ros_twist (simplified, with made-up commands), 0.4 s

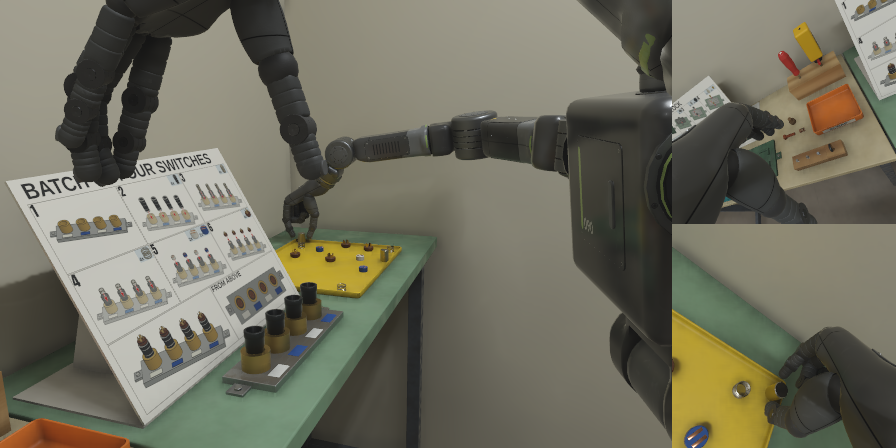R 586 -589 32, 0 0 -100, 98 -22 0, 17, tips 15 25 124, 15 69 126, 6 43 74, -10 40 66, -22 39 60. L 440 369 311, 0 0 -100, -100 0 0, 96, tips 15 12 123, 21 -106 124, 4 -106 125, -13 -107 122, -28 -104 102. Base. Camera 325 672 343, 13 -97 -22, -99 -13 -2

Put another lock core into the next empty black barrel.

right_twist: {linear: {x: 0.000, y: 0.000, z: 0.000}, angular: {x: 0.00, y: 0.00, z: 0.00}}
right_gripper: {position: 0.003}
right_thumb: {thumb_x: 0.000, thumb_y: 0.027, thumb_z: 0.000}
right_index: {index_x: 0.003, index_y: -0.029, index_z: 0.000}
right_middle: {middle_x: 0.000, middle_y: 0.000, middle_z: 0.000}
right_ring: {ring_x: 0.000, ring_y: 0.000, ring_z: 0.000}
right_little: {little_x: 0.000, little_y: 0.000, little_z: 0.000}
left_twist: {linear: {x: 0.000, y: 0.000, z: 0.000}, angular: {x: 0.00, y: 0.00, z: 0.00}}
left_gripper: {position: 0.096}
left_thumb: {thumb_x: 0.000, thumb_y: 0.000, thumb_z: 0.000}
left_index: {index_x: 0.000, index_y: 0.000, index_z: 0.000}
left_middle: {middle_x: 0.000, middle_y: 0.000, middle_z: 0.000}
left_ring: {ring_x: 0.000, ring_y: 0.000, ring_z: 0.000}
left_little: {little_x: 0.000, little_y: 0.000, little_z: 0.000}
cmd_vel: {linear: {x: 0.000, y: 0.000}, angular: {z: 0.000}}
